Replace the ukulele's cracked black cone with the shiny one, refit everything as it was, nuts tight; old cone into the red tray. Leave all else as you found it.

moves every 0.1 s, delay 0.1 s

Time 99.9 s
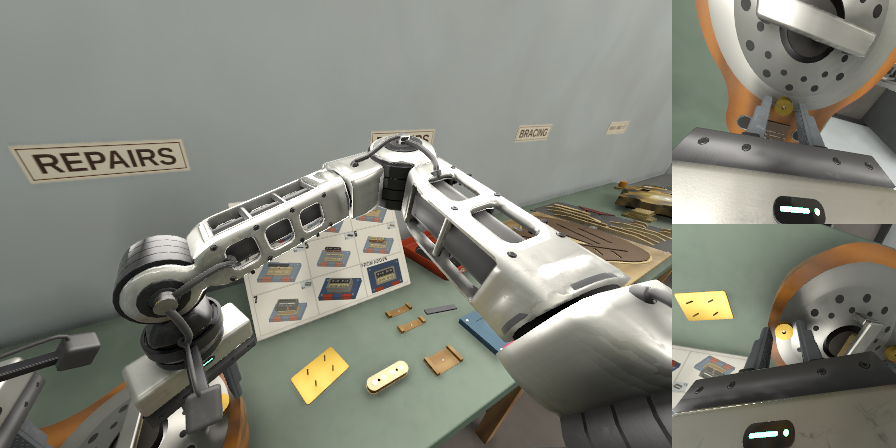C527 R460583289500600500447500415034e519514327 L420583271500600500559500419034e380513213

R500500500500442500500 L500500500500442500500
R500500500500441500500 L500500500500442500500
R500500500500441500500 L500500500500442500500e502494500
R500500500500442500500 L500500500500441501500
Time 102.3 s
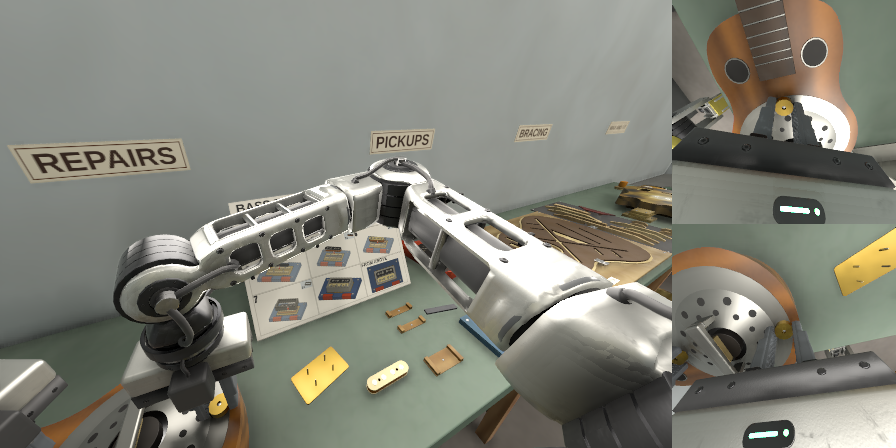C527 R459583289499600500596500527024e520521329 L420583271500600500511500599023e382506213

R500500500500558500500 L500500500500558500500
R500500500500558500500e499492498 L500500500500558500500
R500500500500559500500 L500500500500559500500
R500500500500559500500 L500500500500559500500e498504499
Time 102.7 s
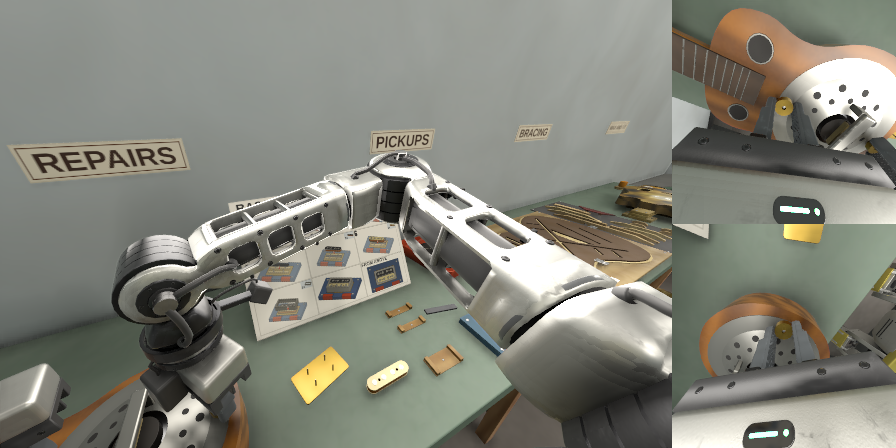C527 R459583289500600500582501442024e519519328 L420583271500600500584500554023e381509213

R501500500500558500500 L500500500500558500500
R501500500500558500500 L500500500500558500500
R501500500500558500500 L500500500500558500500e499504500
R501500500500558500500e501490498 L500500500500558500500
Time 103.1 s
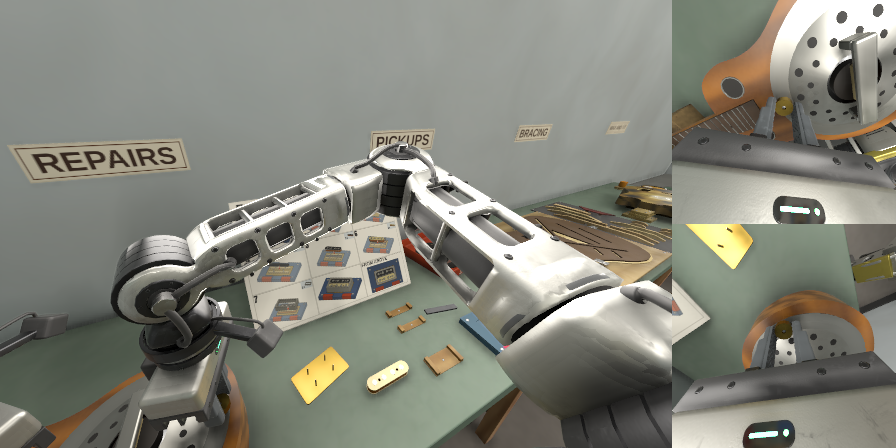C527 R459583289500600500507500400024e519516328 L420583271500600500595500469023e380511213

R501500500500559500500 L500500500500559500500
R501500500500559500500 L500500500500559500500
R500500500500558500500 L500500500500558500500e499504500
R500500500500558500500 L500500500500558500500
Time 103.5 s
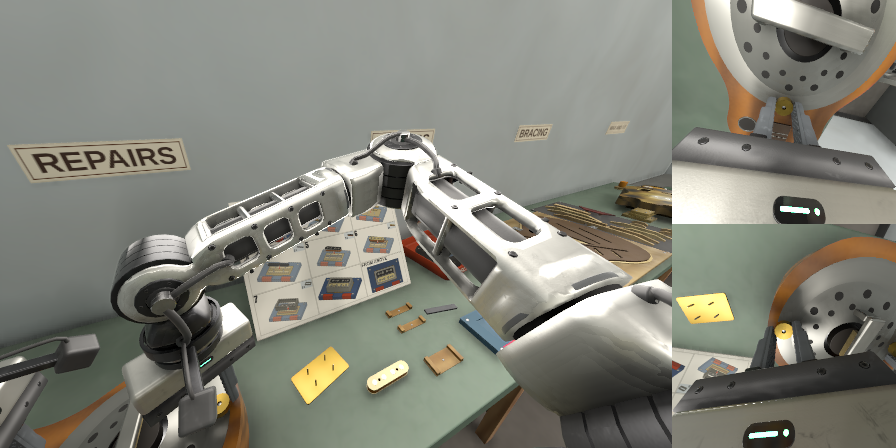C527 R459583290500600500427500432024e519513327 L420583271500600500536500407023e380513213

R500500500500558500500 L500500500500558500500
R500500500500558500500 L500500500500559500500e499503499
R500500500500559500500e499487495 L500500500500559500500
R500500500500549500500 L500500500500549500500
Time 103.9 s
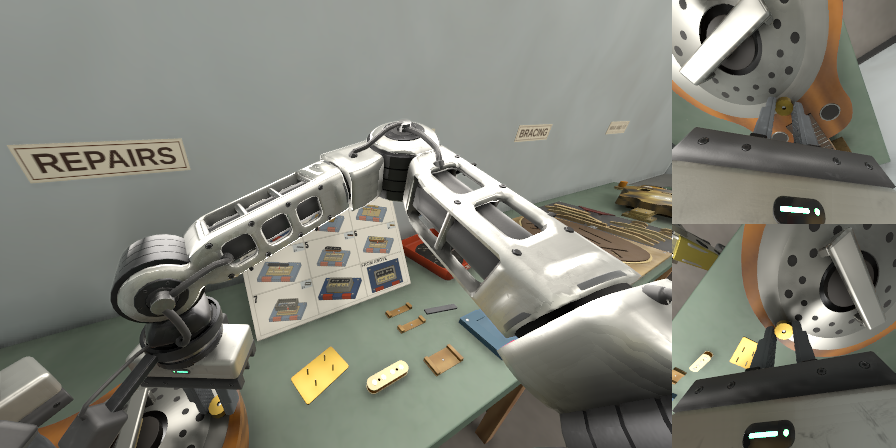C527 R459583290500600500401500513024e519509326 L420583271500600500450500413023e379515212

R500500500501532500500 L500500500500532500500
R500500500501518500500 L500500500500518500500
hold
R500500500500503500500
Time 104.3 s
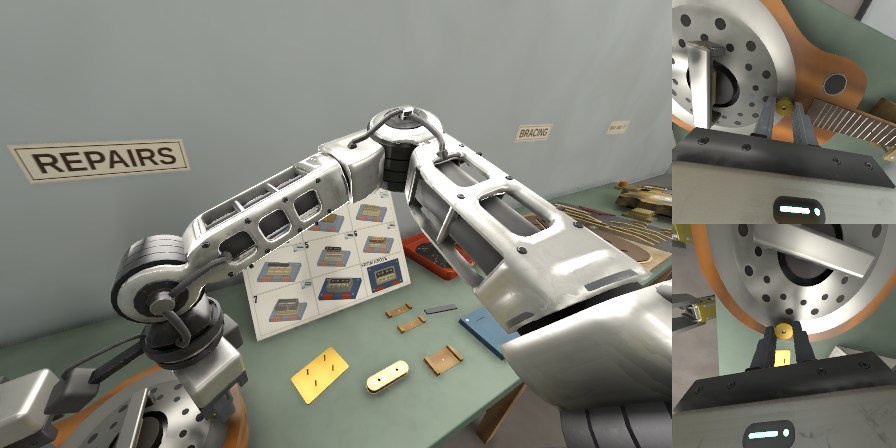C527 R459583289500600500420500561024e519506324 L420583271500600500414500449023e379516212

hold
hold
L500500500500515500500
L500500500500527500500
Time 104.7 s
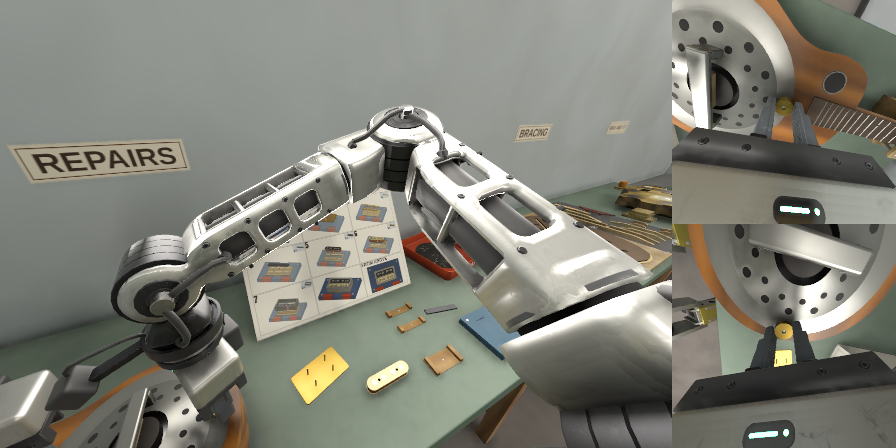C527 R459583289500600500422500562024e519506324 L420583271500600500413500450023e379516212

L500500500500526500500
L500500500500518500500
L500500500500510500500
hold
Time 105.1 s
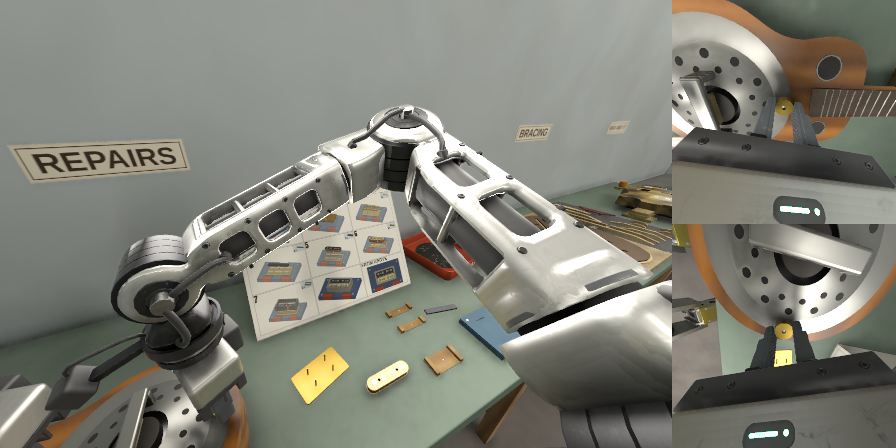C527 R459583290500600500422500562024e519506324 L420583271500600500402500480023e379517212

hold
R500500500500501500517 L500500500500502500517
hold
hold
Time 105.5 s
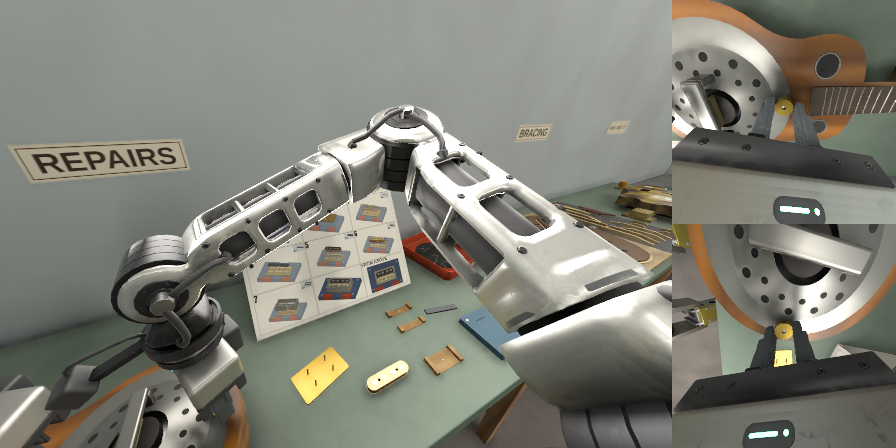C527 R459583289500600500422500562030e519506324 L420583271500600500402500483040e379517212

hold
R500499500 L500499500
R500492500 L500492500e501493498
R502483500500499500508 L499483498500499500508
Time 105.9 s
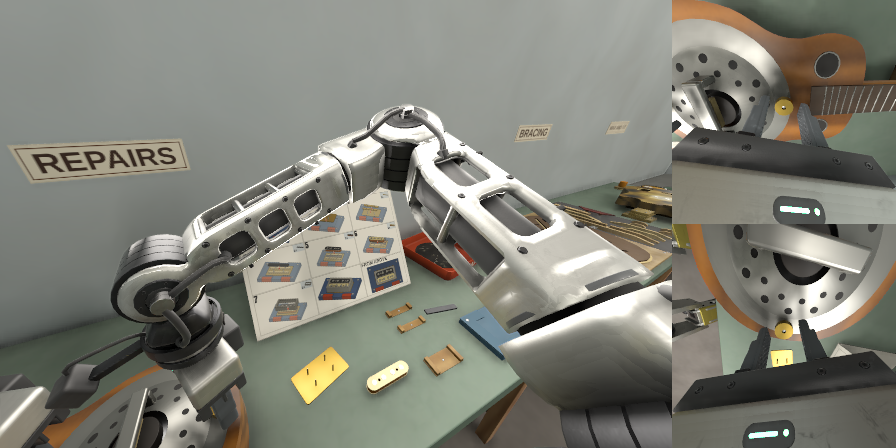C527 R460583289500600500422500563041e519506324 L420583271500600500401500484040e379517212

R511472499500495500500 L494472491500496500500
R521465497500491500521 L489465482500492500516
R531467496500487500500 L484466473500487500500
R537474495500485500506 L481473468500485500505
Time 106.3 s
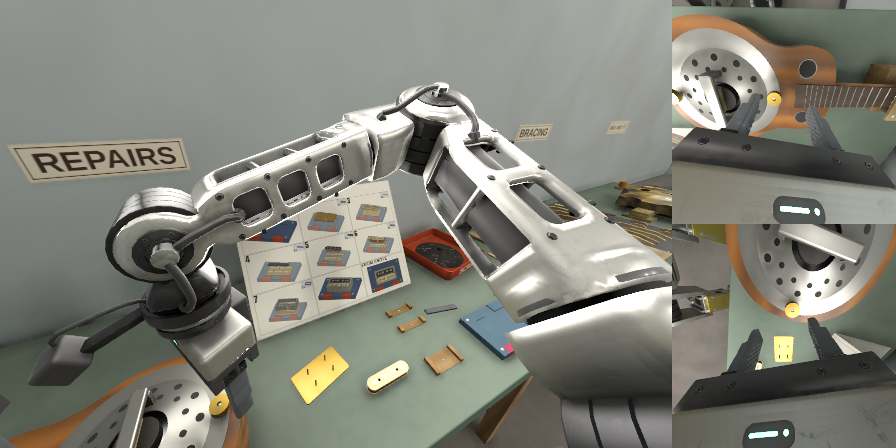C527 R466570289500600500417500555064e525501324 L416570265500600500403500475064e379513205

R530482496500488500500 L484482474499487500500
R519489498500492499500 L489489483499491500500
R509496500500496499500 L494495493
R503499500 L498499498
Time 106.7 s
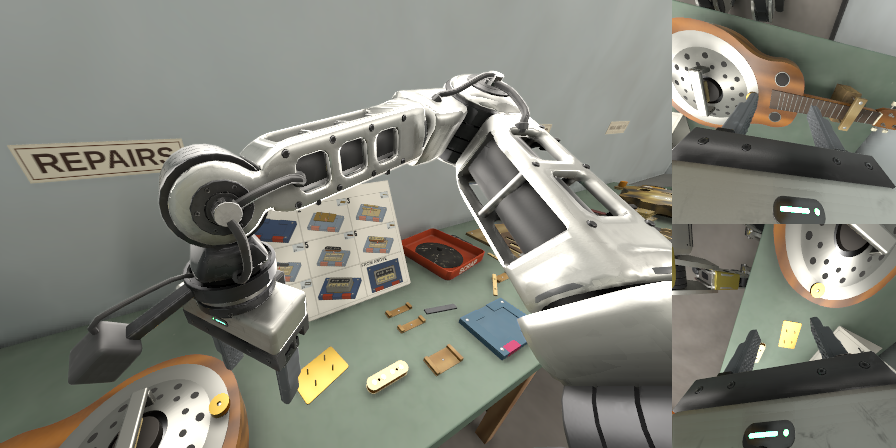C527 R477563288500600500409500541070e538498325 L410562255500600500409500459069e379515191

hold
hold
hold
hold
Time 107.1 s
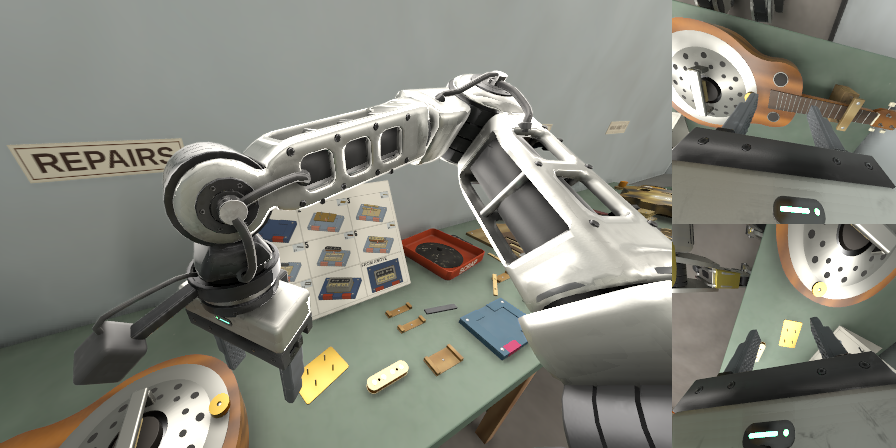C527 R478563287500600500409500541070e539498325 L410562255500600500409500459069e379515190

hold
hold
hold
hold
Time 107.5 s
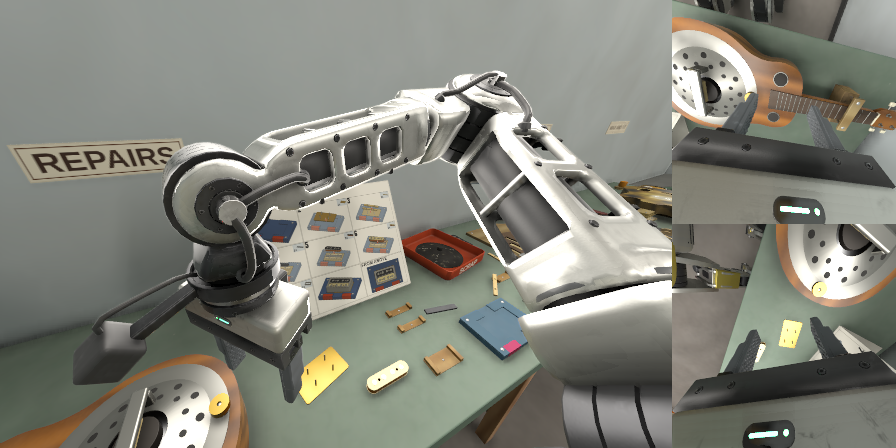C527 R478563287500600500409500541070e539498325 L410562255500600500409500459069e379515191

done
